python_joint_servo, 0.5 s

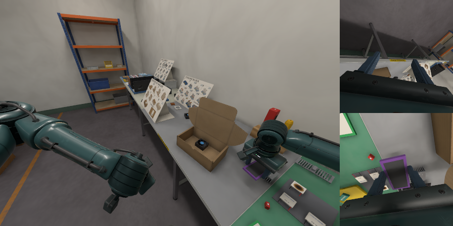R joints 60 68 -64 117 68 -98 110, 407 -347 117, 8 -20 -98, 90 43 -1, 55. L joints 97 30 -107 138 53 -95 64, 375 107 153, 58 11 -81, 57 66 50, 80. Torso joints 391. Base. Camera 120 1 544, 86 1 -50, 1 -100 0
right.servo_j([1.047, 1.190, -1.118, 2.050, 1.186, -1.707, 1.916])
right.gripper.move(0.055)
left.servo_j([1.693, 0.519, -1.873, 2.411, 0.920, -1.661, 1.121])
left.gripper.move(0.080)
torso.move(0.391)
base.move(0.000, 0.000, 0.000)

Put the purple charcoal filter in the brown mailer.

right.servo_j([1.153, 0.800, -1.167, 1.766, 1.095, -1.773, 1.803])
right.gripper.move(0.049)
left.servo_j([1.693, 0.520, -1.873, 2.412, 0.920, -1.661, 1.120])
